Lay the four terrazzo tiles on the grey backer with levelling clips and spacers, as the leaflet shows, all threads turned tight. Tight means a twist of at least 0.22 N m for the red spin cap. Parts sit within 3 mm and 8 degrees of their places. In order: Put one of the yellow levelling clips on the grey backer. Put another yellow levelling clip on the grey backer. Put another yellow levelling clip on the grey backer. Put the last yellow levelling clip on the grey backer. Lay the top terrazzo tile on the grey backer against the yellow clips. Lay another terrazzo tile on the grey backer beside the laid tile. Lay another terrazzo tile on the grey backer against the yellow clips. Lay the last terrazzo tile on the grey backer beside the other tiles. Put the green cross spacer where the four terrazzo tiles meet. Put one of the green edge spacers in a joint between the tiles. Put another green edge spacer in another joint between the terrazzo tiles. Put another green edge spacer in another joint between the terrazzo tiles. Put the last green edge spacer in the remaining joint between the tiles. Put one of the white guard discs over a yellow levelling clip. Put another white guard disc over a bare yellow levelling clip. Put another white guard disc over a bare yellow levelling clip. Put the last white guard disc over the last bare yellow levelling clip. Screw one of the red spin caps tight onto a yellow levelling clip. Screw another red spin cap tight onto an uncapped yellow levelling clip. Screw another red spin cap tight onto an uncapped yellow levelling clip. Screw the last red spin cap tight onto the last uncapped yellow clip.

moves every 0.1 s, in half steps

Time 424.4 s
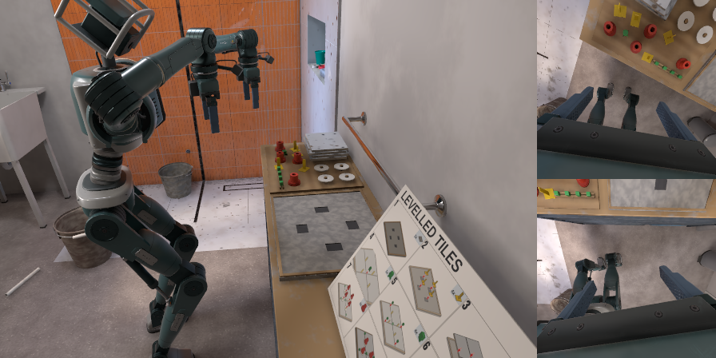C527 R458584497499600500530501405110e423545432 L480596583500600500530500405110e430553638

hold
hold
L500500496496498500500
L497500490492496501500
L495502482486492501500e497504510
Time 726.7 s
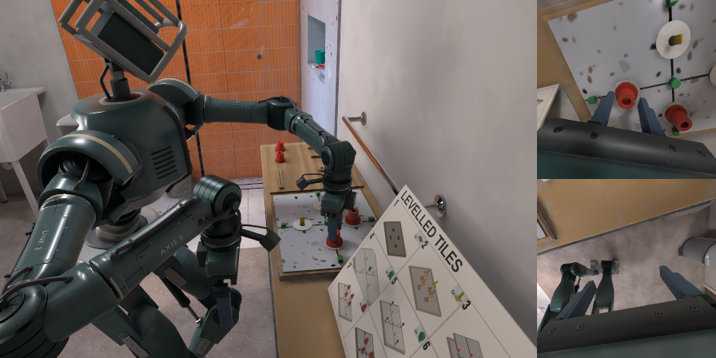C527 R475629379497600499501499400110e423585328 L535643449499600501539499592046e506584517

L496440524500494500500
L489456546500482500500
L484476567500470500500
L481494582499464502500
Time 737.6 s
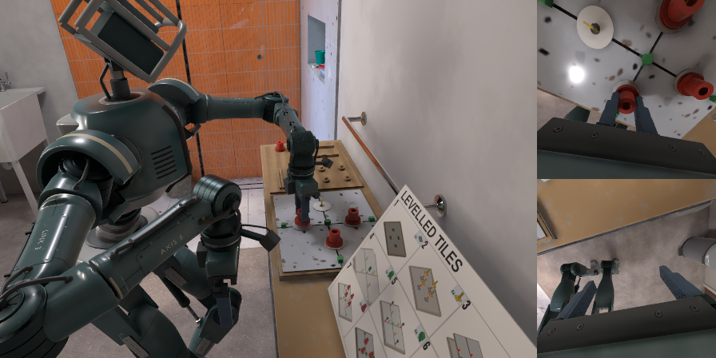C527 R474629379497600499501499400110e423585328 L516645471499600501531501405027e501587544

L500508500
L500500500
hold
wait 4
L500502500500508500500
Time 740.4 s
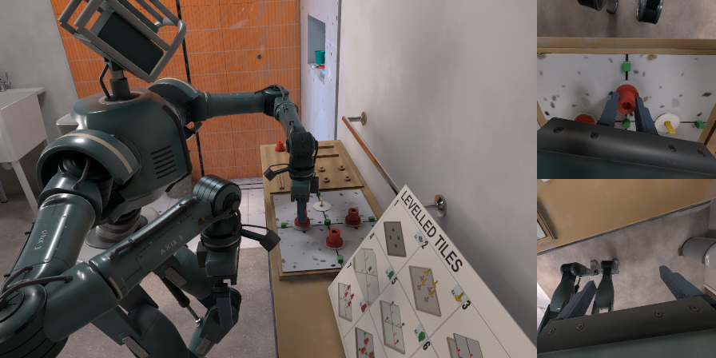C527 R474629379497600499501499400110e423584328 L516646471500600501526499596027e501582544

L499502502502616501500
L499502502502616501500
L499502502502608501510e501494498
L500502503502568501500
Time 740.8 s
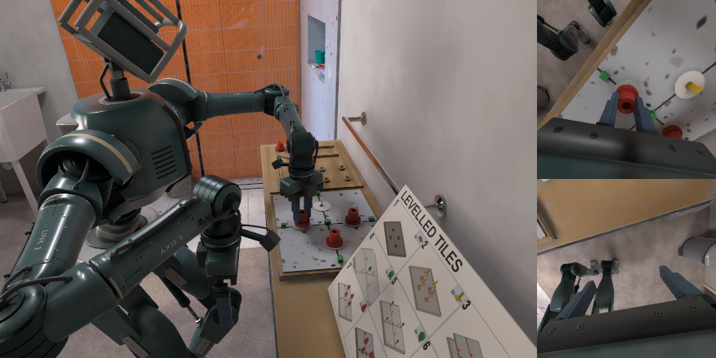C527 R474629379497600499501499400110e423585328 L515646471499600501588500547030e502581544

L502500501500518500500
L501498498500456500500
L501500498500410500500
L501500498500388500500e500502500
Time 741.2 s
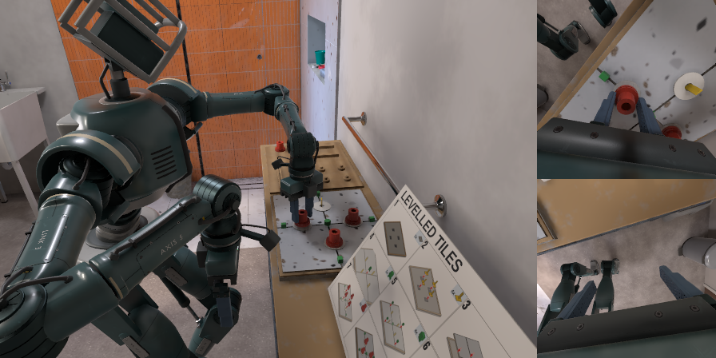C527 R474629379497600499501499400110e423585328 L516646471499600501577500564037e502581543

L500500500500386500500
L500500500500386500500
L499500502500384500500
L500500500500384500500e500500500
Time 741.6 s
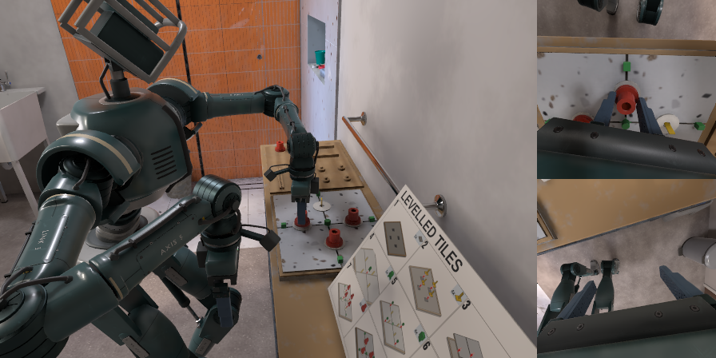C527 R474629379497600499501499400110e423585328 L516646471499600501515499599037e501582544

L500500500500386500500
L500500500502386501500
L500500500502386501500
L500500500500384500500
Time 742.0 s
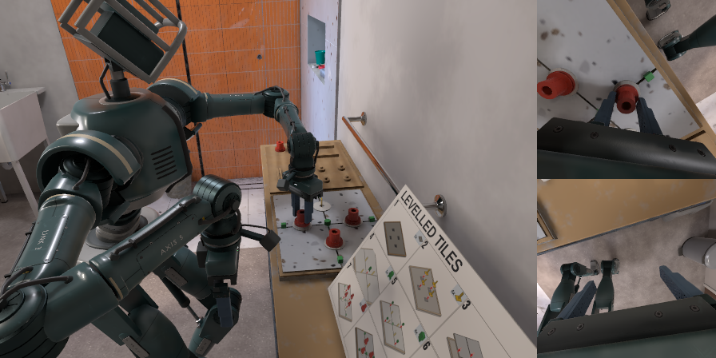C527 R474629379497600499501499400110e423585328 L516646471499600501430498571037e501583544

L500500500500384500500e499504502
L500500500500386500500
L500500500500386500500
L500500500500386500500
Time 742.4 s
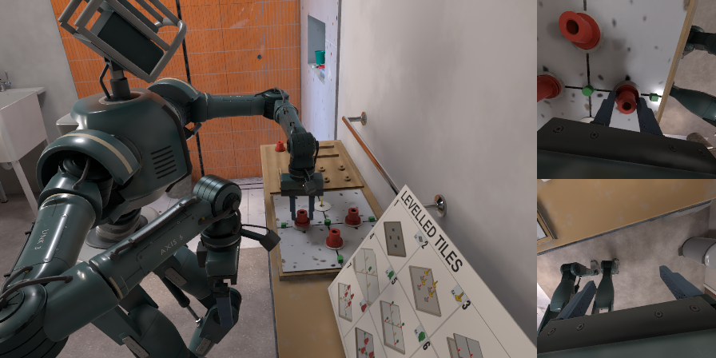C527 R475629379497600499501499400110e423585328 L516646471499600501400499496037e501585544

L500500500500386500500e500502500
L500500500500386500500
L500500500500386500500
L500500500500384500500
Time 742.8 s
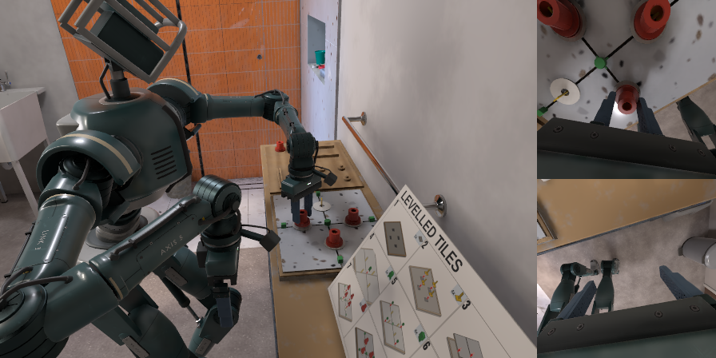C527 R474629379497600499501499400110e423585328 L516646471499600501435500424037e501586544

L500500500502386501500
L500502500500386500500e501502496
L500500500500384500500
L500500500500384500500
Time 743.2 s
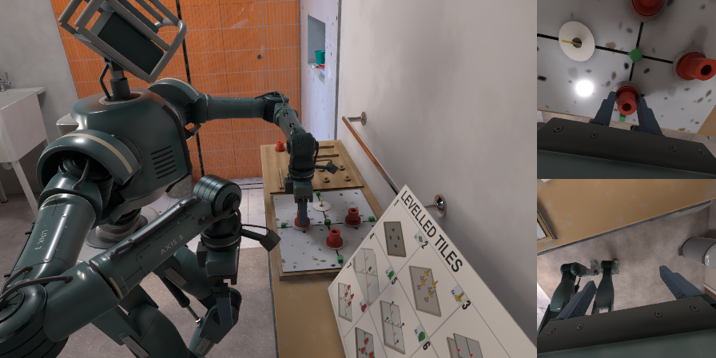C527 R475629379497600499501499400110e423584328 L516646471499600502512502401037e501587544

L500500500500384500500
L500500500500384500500
L500500500500386500500e498508503
L500500500500386500500
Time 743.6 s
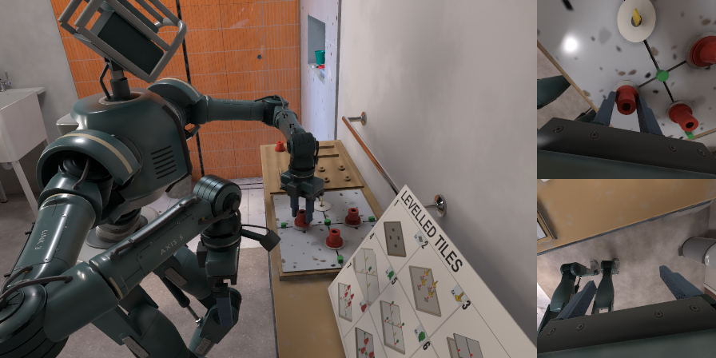C527 R474629379497600499501499400110e423585328 L516646471499600501581502442037e500590544

L500500500500392500480
L500500500500428500500
L500500500500470500500
L500500500
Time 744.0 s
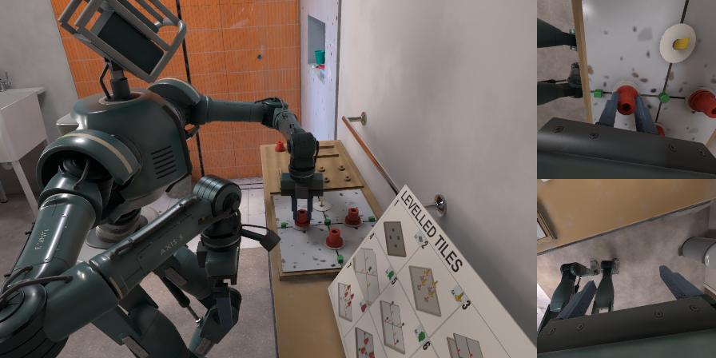C527 R474629379497600499501499400110e423585328 L516646471499600501600501491027e500592544

hold
hold
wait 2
L500500500500546500500e503488500
L500500500500592500500
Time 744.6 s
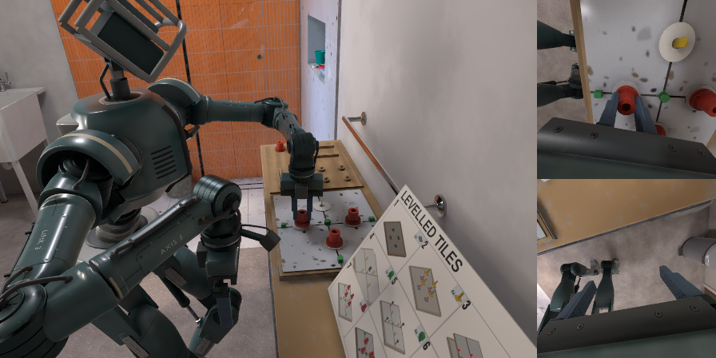C527 R474629379497600499501499400110e423585328 L516646471499600501598501480027e500591544

L500500500500614500500
L500500500500616500500
L498500499500614500500e502488501
L498500499500616500500
